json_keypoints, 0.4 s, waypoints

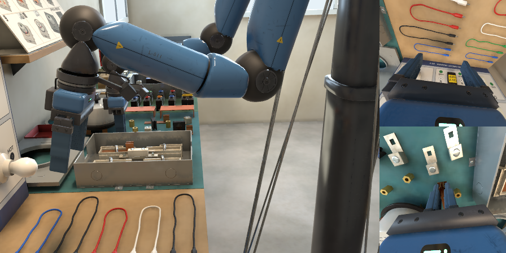R 531 -223 45, 0 0 -100, -1 100 0, 14. L 526 305 202, 24 5 -97, -1 100 5, 94. Base. Camera 303 926 475, 0 -94 -35, -100 1 -3
{"right": {"points": [530.8, -222.9, 165.2, 531.5, -239.8, 45.2, 531.3, -206.1, 45.2]}, "left": {"points": [497.1, 299.3, 318.7, 525.6, 362.2, 205.2, 526.4, 248.3, 199.6]}, "base": [0.0, 0.0, 0.000]}

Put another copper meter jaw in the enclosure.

{"right": {"points": [519.5, -174.7, 224.9, 520.1, -184.8, 104.9, 520.0, -164.8, 104.9]}, "left": {"points": [496.6, 299.3, 318.9, 525.1, 362.1, 205.4, 525.9, 248.3, 199.8]}, "base": [-0.1, -0.2, 0.000]}
